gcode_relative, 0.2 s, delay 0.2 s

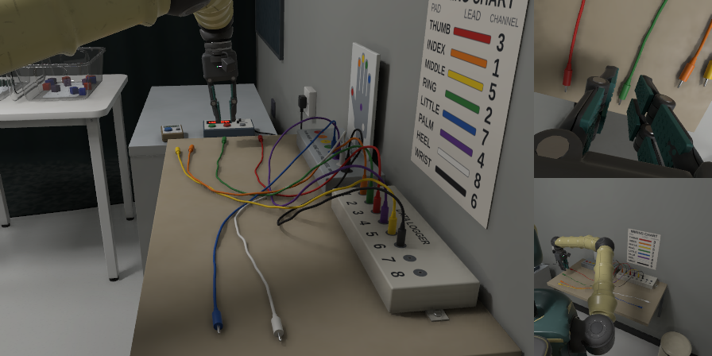R 847 157 881, 3 -9 -100, -87 49 -7, 23. Base. Camera 242 -920 1219, 52 76 -38, 83 -56 0

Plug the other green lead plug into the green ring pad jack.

G91 G1 X-0.3 Y0.1 Z-2.9 A1.0 B0.2 C-0.6 S23.3
